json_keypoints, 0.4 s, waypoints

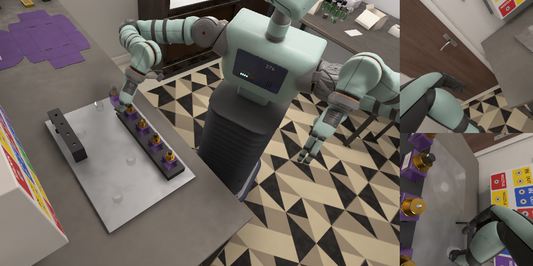R 475 -335 143, 12 -44 -89, 93 35 -5, 20, tips 12 15 104, 13 60 105, 5 36 62. L 413 227 310, 0 0 -100, -100 0 0, 81, tips 13 10 103, 18 -89 104, 3 -90 105. Base. Camera 905 119 784, -60 -22 -77, -49 86 14
{"right": {"points": [461.3, -282.6, 249.7, 456.5, -342.0, 143.6, 494.0, -327.8, 141.5], "thumb": [12.4, 15.2, 104.2], "index": [12.9, 59.7, 105.2], "middle": [5.2, 36.4, 62.0]}, "left": {"points": [413.1, 227.6, 430.2, 363.0, 227.2, 310.2, 463.6, 227.2, 310.3], "thumb": [12.7, 10.3, 103.3], "index": [17.8, -89.1, 104.2], "middle": [3.4, -89.6, 105.2]}, "base": [0.0, 0.0, 0.000]}

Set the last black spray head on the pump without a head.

{"right": {"points": [430.8, -329.9, 213.1, 470.0, -405.6, 126.6, 495.1, -378.2, 122.1], "thumb": [12.6, 18.4, 104.3], "index": [11.9, 60.0, 105.5], "middle": [5.2, 36.4, 62.8]}, "left": {"points": [413.4, 227.2, 430.1, 363.3, 226.9, 310.0, 463.9, 227.0, 310.2]}, "base": [0.1, 0.1, 0.000]}
